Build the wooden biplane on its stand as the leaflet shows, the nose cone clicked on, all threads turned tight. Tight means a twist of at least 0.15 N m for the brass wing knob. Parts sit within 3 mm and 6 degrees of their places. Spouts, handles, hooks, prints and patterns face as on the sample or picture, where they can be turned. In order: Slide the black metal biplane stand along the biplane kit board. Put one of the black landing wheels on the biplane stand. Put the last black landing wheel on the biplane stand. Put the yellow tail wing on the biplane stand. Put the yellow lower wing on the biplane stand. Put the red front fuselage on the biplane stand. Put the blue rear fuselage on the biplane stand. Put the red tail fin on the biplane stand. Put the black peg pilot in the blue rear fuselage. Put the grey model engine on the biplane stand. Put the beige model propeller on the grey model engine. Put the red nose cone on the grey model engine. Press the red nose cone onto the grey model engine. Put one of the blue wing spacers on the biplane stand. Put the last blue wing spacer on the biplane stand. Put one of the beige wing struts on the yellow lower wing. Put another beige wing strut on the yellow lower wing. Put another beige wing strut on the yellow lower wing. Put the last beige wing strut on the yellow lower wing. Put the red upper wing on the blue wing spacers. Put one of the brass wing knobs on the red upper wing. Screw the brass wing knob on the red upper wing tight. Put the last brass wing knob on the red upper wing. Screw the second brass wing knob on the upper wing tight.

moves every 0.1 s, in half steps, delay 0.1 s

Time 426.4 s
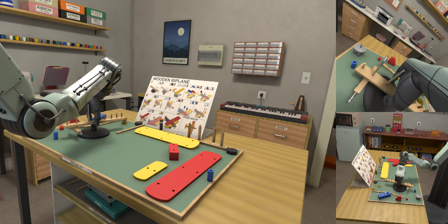C513 R423566475500600500434500575023t520527648i520587650m508552590r486548580e415540382

Rt500503500i500496500
Rt500503500i500496500
Rt500503500i500496500
Rt499503500i500496500
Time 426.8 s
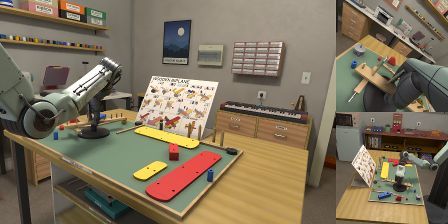C513 R423566475500600500434500575018t520531649i520582650m508552590r486548580e415540382

Rt499499500i500496500
Rt500498500i501495500
Rt501514497i502487497m500500498r500500498
Rt503529491i504474490m500499496r500500496
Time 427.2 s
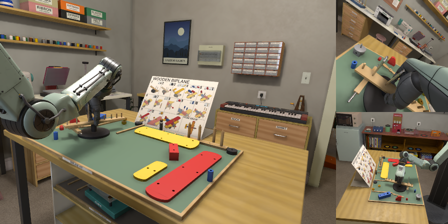C513 R423566475500600500434500575015t519531648i521578650m508552589r486549580e415540382

Rt504540485i506464484
Rm500500496r500500496
Ri506464484m500500496r500500497
Rm500500496r500500497
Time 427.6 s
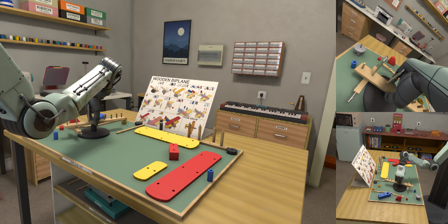C513 R424566475500600500434500575012t520533648i523577650m508552584r486549574e415540382

Rm500500496r500501497
hold
Rt504538485m500500496r500501497
hold
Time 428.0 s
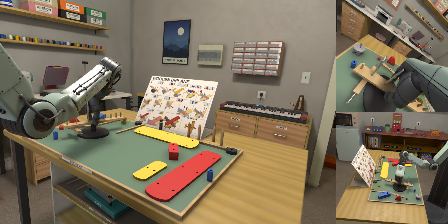C513 R424566475500600500435500576012t520533648i523577650m508552580r486550571e415540382

Rm500501497r500501497
hold
hold
R500492498t505538485m500501499r500501499
R503488494
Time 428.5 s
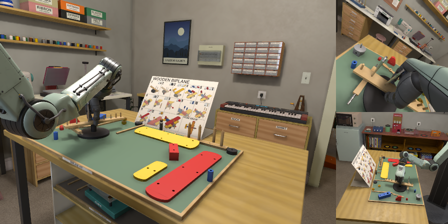C513 R424566475500600500434500575013t520534648i523578650m508553576r486551568e415540382

R515486485
R528484471500502500500
R540484461500504500500i504462483
R545486458500504500500
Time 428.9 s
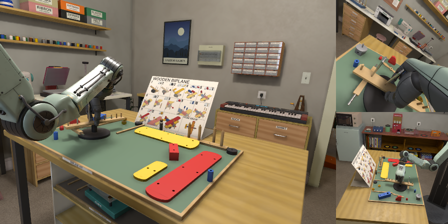C513 R426566472500600500435500576013t520535648i523578650m508554576r486552567e416541381

R544486459500504500500
R542486461500504500500
R540486459
R538476460500502498500
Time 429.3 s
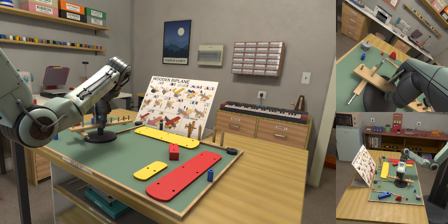C513 R437566462500600500437500578013t520534648i522578650m508554576r486552567e419543374

R531478467500504500500
R522488478
R510498488
R503498494
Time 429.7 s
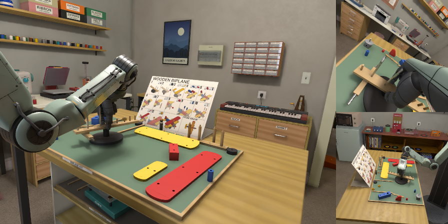C513 R443565456499600500439500579013t520534648i522578650m508554576r486552567e421544371

R500494498
hold
hold
R498500500t502520494i502480494
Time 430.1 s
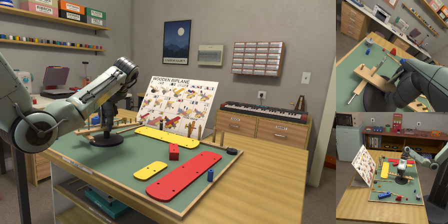C513 R443566456499600500439500579013t520534648i522578650m508554576r486552567e421544371

Rt500501500i500499500
Rt500499500i500501500
hold
Ri500501500
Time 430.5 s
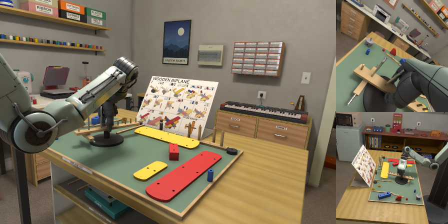C513 R443566456500600500439500579016t519532649i522580651m508554576r486552567e421544371

Rt500500499i500501500
Rt500496500i499505500m500500501r500500501
Rt501492500i499508500m500499506r500498505
Rt500492500i498508500m500498509r501497508
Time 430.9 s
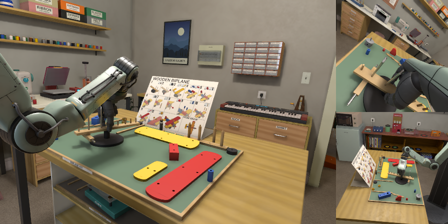C513 R443566456500600500439500579021t519529649i521583650m508554576r486551568e421544371

Rt500496500i499504500m500498509r500497508
Rm500500507r500499506
Ri499500499r500500504
hold
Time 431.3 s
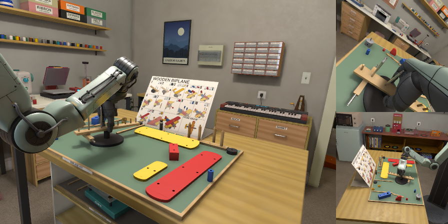C513 R443566456500600500439500579028t519523649i520589650m508552587r486548578e421544371

Rm500500502
Rr500500501
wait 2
R500486500t500497500i500502500
R502472500
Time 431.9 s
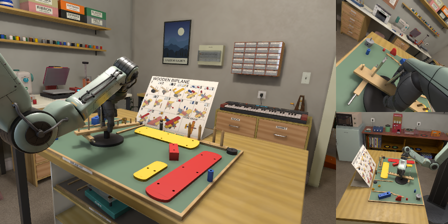C513 R443566456500600500439500579028t519523649i519589649m508552590r487548580e421544371

R508456510501506504500t500498500
R516446523500512510500
R527448542499520518500
R534462555499528524500
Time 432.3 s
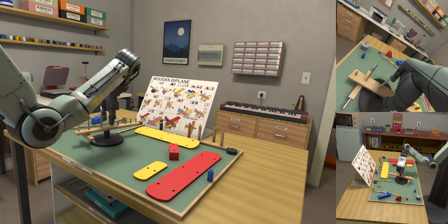C513 R445555459494600500444497583032t519521649i519591650m508552590r487548580e426539377

R537474562501532529500
R535484562499534526500
R533492563499536526500
R533498563499538526500
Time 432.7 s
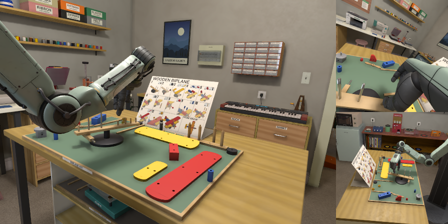C513 R452550471476597502464489593032t519521649i519591650m508552590r487548580e432534382

R533506563499540524500
R531510563500540522500
R527514562500540522500
R527518562498540520500
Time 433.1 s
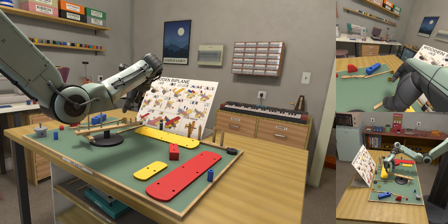C513 R458551486459591510495487599032t519521649i519591650m508552590r487548580e436530387

R525524562498540520500
R523528561500540520500
R521534561500540520500
R519538561499540518500
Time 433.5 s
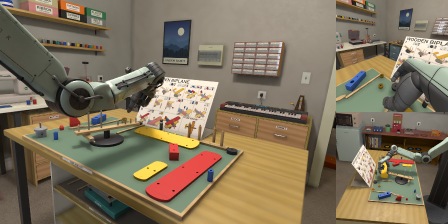C513 R463555500448583522526491596032t519521649i519591650m508552590r487548580e437526390

R518542556499540516500
R515546552499538514500
R510546543500532510500
R508544532501524506500
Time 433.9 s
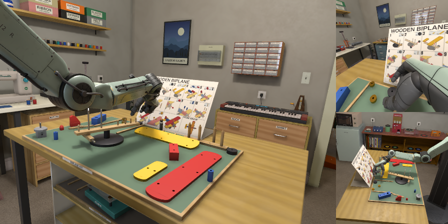C513 R468564515445575537555499583032t519521649i519591650m508552590r487548580e436522396

R503538517501514504500
R499526506
R500516502
R500510500
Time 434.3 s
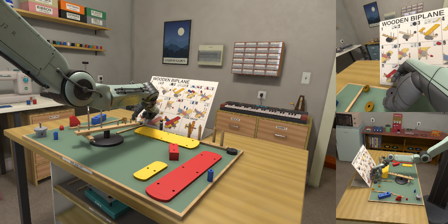C513 R469571518446573542562500578032t519521649i519591650m508552590r487548580e436521397

R500506500
hold
hold
hold
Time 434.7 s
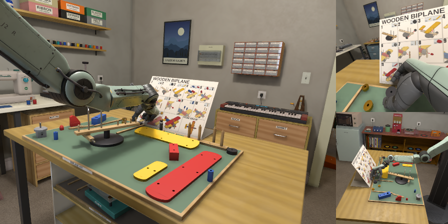C513 R469572519447573543562500578032t519521649i519591650m508552590r487548580e436521397

R500510500
R500522500
R500524500
R500522500
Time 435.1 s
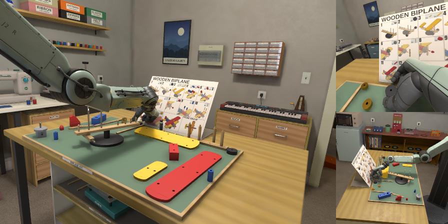C513 R469576519447573542562500578032t519521649i519591650m508552590r487548580e437520398

R500512498
hold
hold
hold
Rt500502500i500499500
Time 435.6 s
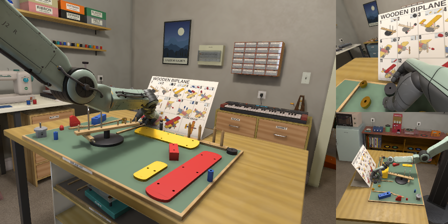C513 R469578518447573543562500578032t520521649i519591650m508552590r487548580e437520398

Rt500506500i500496500
Rt500509500i500492500
Rt500511500i501490501
Rt500510500i501489501
Rt500501499i500498499
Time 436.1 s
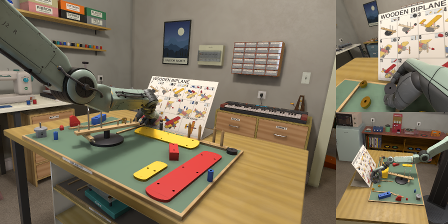C513 R469578518447573543562500578019t520530649i520584651m508552590r487548580e437520398

R500502500t501507498i501493497m500500497r500500497
Rt501514496i502486496m500499496r500500496
Rt501516496i502485496m500500496
Rt501517496i502484496m500500496r500500496
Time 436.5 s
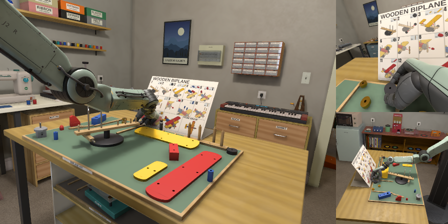C513 R469578518447573542562500578018t520530648i520582650m508552586r487548577e437520398

Rt501517496m500500496
Rm500500496r500500497
Rm500500496r500501497
hold
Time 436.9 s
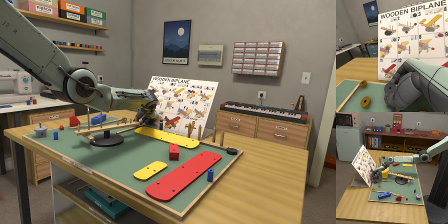C513 R469578518447573542562500578017t520531648i520582649m508552581r487548573e437520398

Rm500500496r500501497
hold
R500500502m500501498r500501497
hold
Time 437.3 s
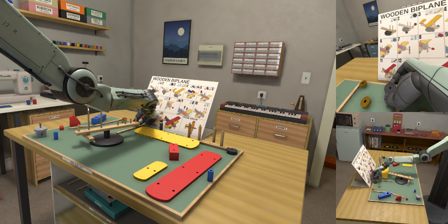C513 R469578518447573542562500578017t520531648i520582649m508552577r487550569e437520399

Rm500502499r500502499
hold
hold
R500486500
R498474498
